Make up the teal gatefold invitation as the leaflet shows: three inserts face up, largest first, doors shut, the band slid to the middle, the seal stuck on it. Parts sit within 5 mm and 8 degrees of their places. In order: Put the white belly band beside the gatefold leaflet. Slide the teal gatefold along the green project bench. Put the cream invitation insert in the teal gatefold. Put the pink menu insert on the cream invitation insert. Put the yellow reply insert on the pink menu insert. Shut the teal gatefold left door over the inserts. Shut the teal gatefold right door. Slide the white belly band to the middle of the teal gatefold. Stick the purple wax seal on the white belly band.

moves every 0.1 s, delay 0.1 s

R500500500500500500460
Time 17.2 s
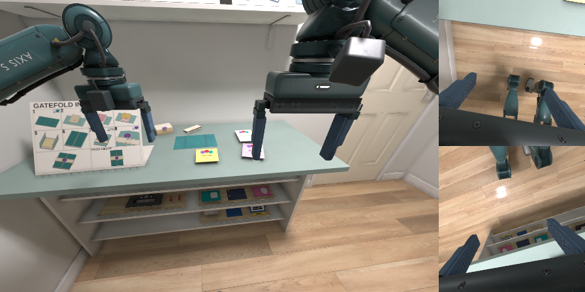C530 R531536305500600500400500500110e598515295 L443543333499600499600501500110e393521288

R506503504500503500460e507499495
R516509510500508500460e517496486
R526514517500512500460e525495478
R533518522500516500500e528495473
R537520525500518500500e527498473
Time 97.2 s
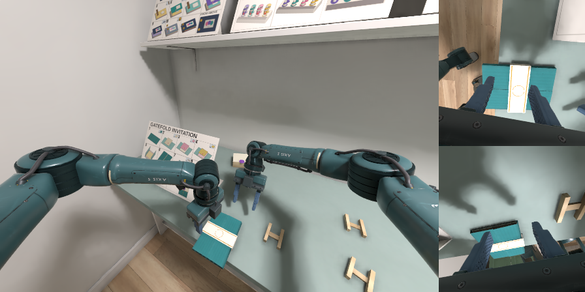C530 R526619346482591463589500455064e581549308 L487614323494600506563499577056e418546307

R550497529512495495500 L468487500504512505500
R550497529512494495500 L476490500503510504500
R550496529512495495500 L487495500
R550496529512495495500
R549497529513495495500 L500500500500500500500
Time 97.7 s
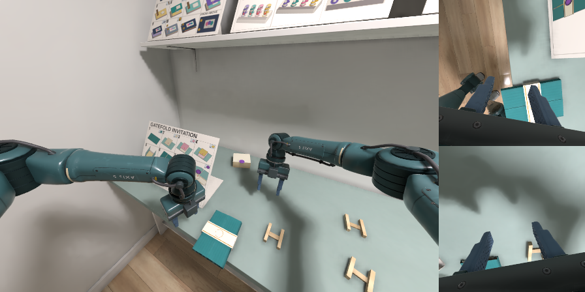C530 R553617361493598483593500464064e590545305 L473608323489598514577500563056e406540302

R549496530513495495500e511495494 L500500500
R549496529513495496500e510497496
R549496529513495496500e509499496 L500501500
R549496529513495496500
R547495529512495497500
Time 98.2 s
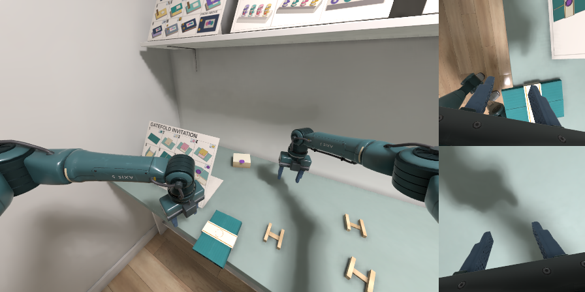C530 R580615377501600505596500474064e596543302 L472608323489598514577500563056e406540302

R540497524510496497500
R530498518508497498500
R516498510505498499500
hold
hold
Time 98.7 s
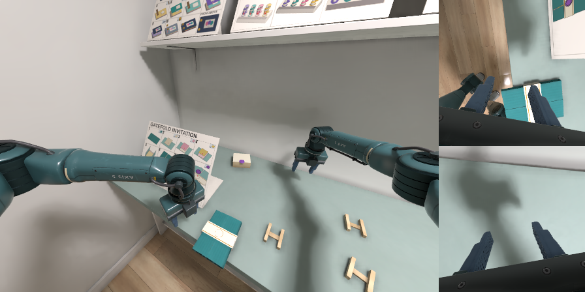C530 R598613388504598521598500480064e596545302 L473608323489598514577500563056e406540302

hold
hold
B501500501
B503501509
B506502525
B510503542
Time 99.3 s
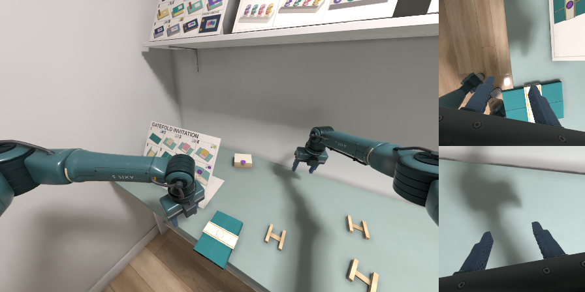C530 R598613388504597522598500480064e597545301 L472608323489598514577500563056e407540303

B513504556
B516505564
B516505567
B515505563
B513504555
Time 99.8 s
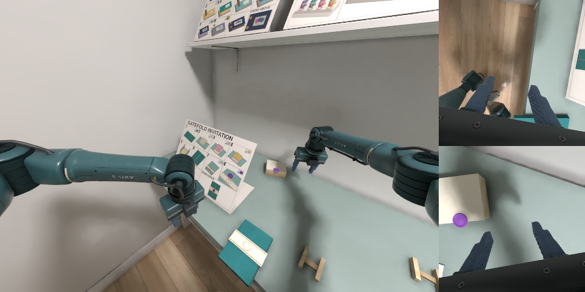C530 R598613388504598522598500481064e599545299 L473608323489598514577500563056e408540303

B510503542
B506502525
hold
hold
hold
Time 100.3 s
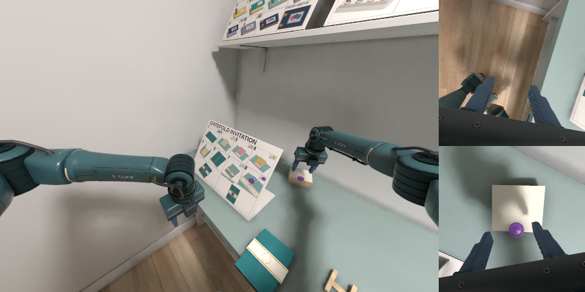C530 R598613388505598522598500480064e596545302 L473608323489598514577499563056e406540302

hold
hold
R501508500500500500480
R501515500
R501519500
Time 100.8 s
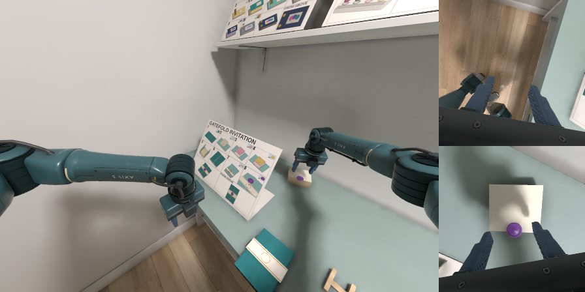C530 R598615388505598522598500480064e596546302 L473608323489598514577500563056e406540302

R500518501
R500515501
R500511500
R500505500
R500502500
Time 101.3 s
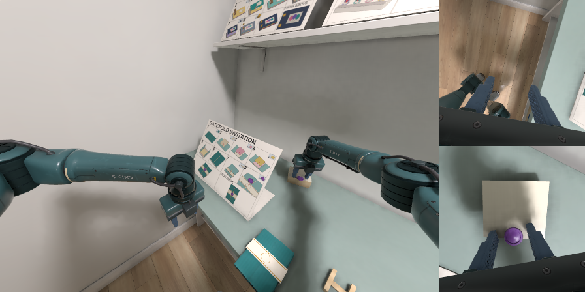C530 R598623388504597522598500481044e594551303 L473608323489598514577500563056e406540302

R500500500500500500480
hold
hold
hold
hold
R500500500500500500495
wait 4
R501501500
hold
hold
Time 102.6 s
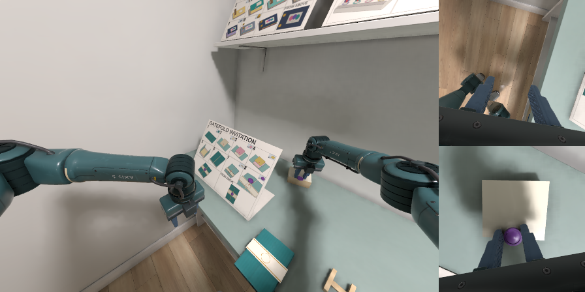C530 R598623388504597522598500481029e594551303 L473608323489598514577500563056e406540302

R500488497
R498477493
R493475482
R488483471
R485491462
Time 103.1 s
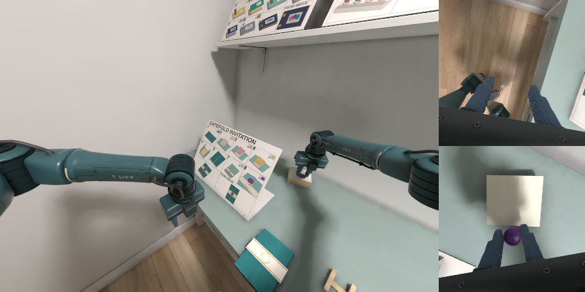C530 R597615383505597522598499480029e601545299 L473608323489598514577500563056e406540302

R482497455
R480501451
R480503451
R480504451e520495475
R480505451e518495475
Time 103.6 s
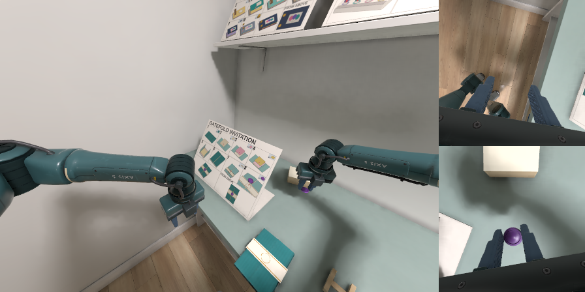C530 R587614358505597522598500480029e618539284 L473608323489598514577500563056e406540302

R478504451e515498478
R476504452e511502483
R473504455e506501490
R469504459e502501496
R463502463500500500500e496500506
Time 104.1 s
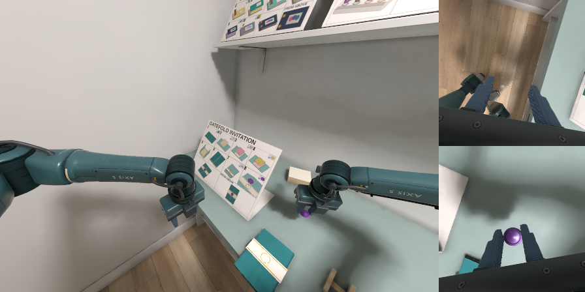C530 R574616333504597522598500480029e625539274 L473608323489598514577500563056e406541302

R459501467e489500516
R456500471e484497524
R454501473
R454501475
R454502475
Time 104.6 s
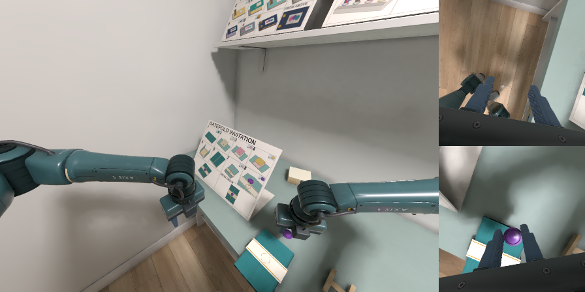C530 R551616317505597523598500480029e619538283 L473608323489598514577500563056e406541302

R459503478
R468506483e472504525
R480506489e481501516
Re492501506
R498501499
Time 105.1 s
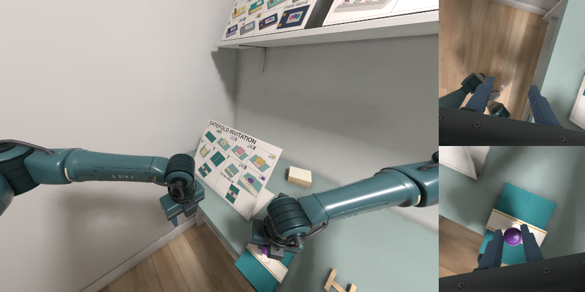C530 R535618307504597523598500480029e604540297 L473608323489598514577500563056e406540302

hold
hold
hold
R502509500
R504517500
R505520500
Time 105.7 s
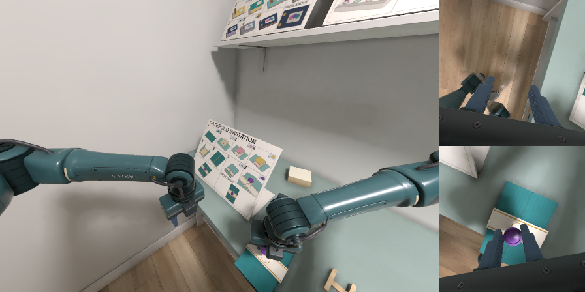C530 R535619308504597523598500480029e604540297 L473607323489598514577500563056e406540302

R503518500
R501515500
R500511500500500500515
R500505500500500500507
hold
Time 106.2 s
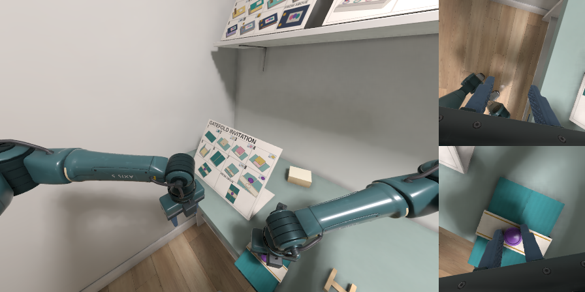C530 R536628307504597523598500480031e604546297 L473607323489598514577500563056e406540302

hold
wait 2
R500497500
R500494500
R500493500
R500495500
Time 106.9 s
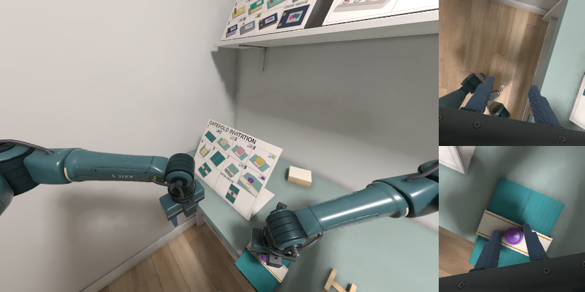C530 R536627307504597522598500480036e604545297 L473607323489598514577500563056e406540302

R500497500
hold
hold
R500500500500500499473
hold
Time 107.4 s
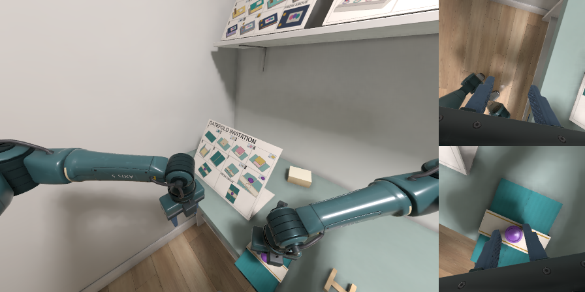C530 R536626307504597522598500480035e604545297 L473607323489598514577500563056e406540302

hold
hold
hold
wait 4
R500502500e499498501
R500504500
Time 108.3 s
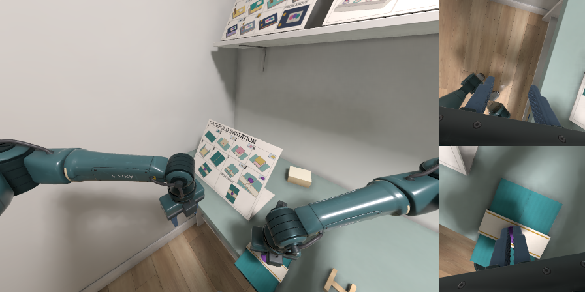C530 R536626307505597522598499480007e604545297 L473607323489598514577500563056e406540302

R500505500
R500506500
R500505501
R500505501
hold
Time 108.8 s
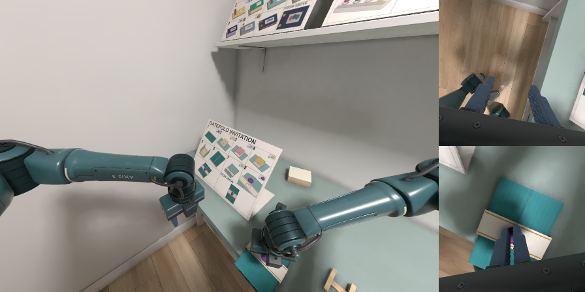C530 R536627308505597523598499480007e603545298 L473608323489598514577500563056e406540302

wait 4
R500494501500500501533
R500482501
R500468500e504479496
R500461499
R500465500
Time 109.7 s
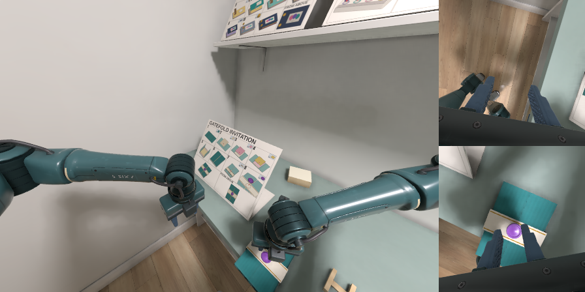C530 R536618307504597523598500480035e605541297 L473608323489598514577500563056e406540302

R500475500
R500486500
hold
hold
hold
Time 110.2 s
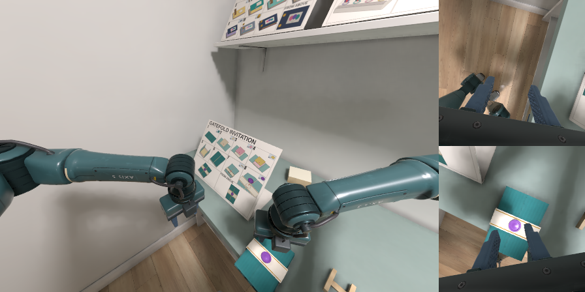C530 R536609307505597523598500480040e606535295 L473608323489598514577500563056e406540302

hold
hold
hold
hold
hold
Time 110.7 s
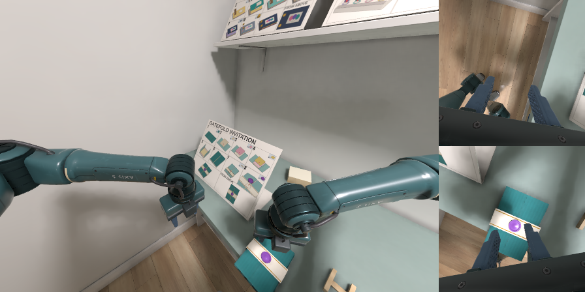C530 R536609308505597522598500480040e606535295 L473608323489598514577500563056e406540302

hold
hold
hold
hold
hold
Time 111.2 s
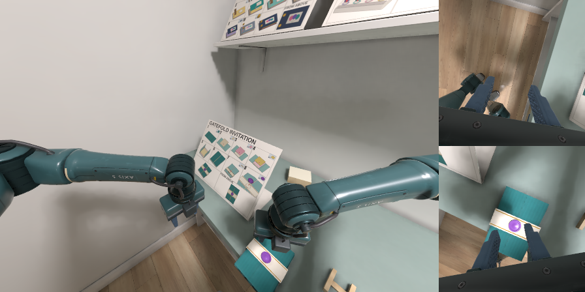C530 R536609308505597522598500480040e606535295 L473608323489598514577500563056e406540302

done
